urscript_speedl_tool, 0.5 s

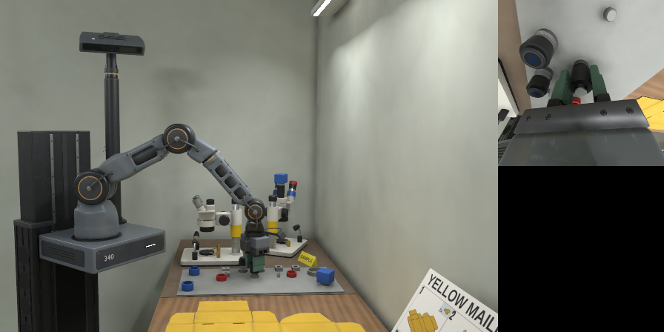R 21 461 1460, 0 100 0, 56 0 -83, 31. Base. Camera 1306, 0 9 100, 100 -1 0

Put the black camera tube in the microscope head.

speedl(in_tool([-0.001, -0.009, -0.093, 0.00, 0.00, 0.00]), a=5)
rq_move(254)
set_base([0.000, 0.000, 0.000])
